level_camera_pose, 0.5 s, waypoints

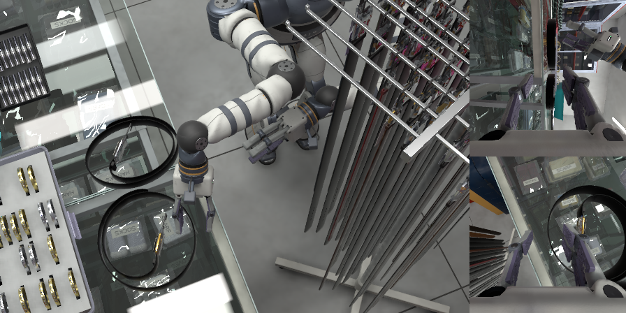R -113 1469 497, -3 85 -53, -100 0 7, 54. L 26 1527 699, -81 12 -57, -12 -99 -4, 54. Camera 1559, -1 91 41, 100 1 0
R472867374497585447400500507054 L507882425419512443488401496054

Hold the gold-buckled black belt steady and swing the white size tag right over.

L505882423420511441491401494054
